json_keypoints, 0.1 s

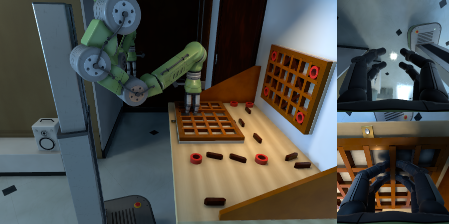R 385 -103 36, -1 0 -100, 25 97 0, 6, tips 19 -11 146, 18 12 146, -18 11 146, -18 -11 146. L 205 481 57, 1 0 -100, -18 -98 0, 30, tips 18 23 147, 18 -23 147, -18 -23 147, -18 23 147. Base. Camera 20 -927 445, 27 86 -43, 96 -29 1
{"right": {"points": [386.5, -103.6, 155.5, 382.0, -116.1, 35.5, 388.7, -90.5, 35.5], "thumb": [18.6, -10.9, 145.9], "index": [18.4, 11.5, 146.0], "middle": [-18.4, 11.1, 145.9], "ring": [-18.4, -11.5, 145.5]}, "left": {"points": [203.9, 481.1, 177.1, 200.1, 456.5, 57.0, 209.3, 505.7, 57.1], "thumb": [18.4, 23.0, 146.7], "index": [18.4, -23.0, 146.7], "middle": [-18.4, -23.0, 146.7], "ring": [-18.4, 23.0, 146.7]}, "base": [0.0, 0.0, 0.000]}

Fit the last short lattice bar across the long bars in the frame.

{"right": {"points": [385.9, -103.2, 152.1, 382.4, -112.6, 32.1, 387.4, -93.3, 32.1], "thumb": [18.6, 1.7, 139.8], "index": [18.4, -7.6, 136.8], "middle": [-18.4, -7.8, 137.0], "ring": [-18.4, 7.1, 136.7]}, "left": {"points": [203.9, 480.9, 177.2, 200.1, 456.6, 57.1, 209.3, 505.5, 57.2], "thumb": [18.4, 22.7, 146.9], "index": [18.4, -22.6, 146.9], "middle": [-18.4, -22.6, 146.9], "ring": [-18.4, 22.6, 146.9]}, "base": [0.0, 0.1, 0.000]}
